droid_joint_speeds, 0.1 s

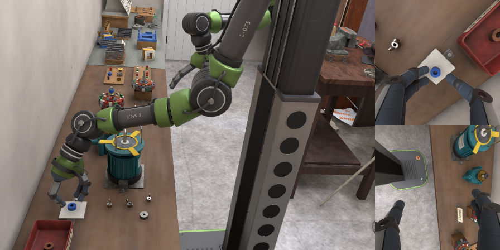R joints -23 -50 141 16 -110 25, 152 -162 1040, 28 11 -95, 96 -4 28, 126, tips 0 -75 146, 12 74 147, -12 74 147. L joints -11 9 64 -38 -50 -114, 541 182 850, 0 0 -100, 81 58 0, 32, tips 0 25 145, 12 -24 147, -12 -23 147. Torso joints 835. Base. Camera 388 1026 1607, -17 -85 -51, -99 14 9

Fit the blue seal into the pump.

[-0.01, 0.00, 0.00, 0.00, 0.00, 0.01, 0.00, 0.000, 0.000, 0.000, 0.000, 0.000, 0.000, 0.000, 0.000, 0.000, -0.04, 0.08, -0.29, -0.18, 0.19, 0.21, 0.74, 0.000, 0.000, 0.000, 0.000, 0.000, 0.000, 0.000, 0.000, 0.000, 0.000, 0.000, 0.000, 0.00]
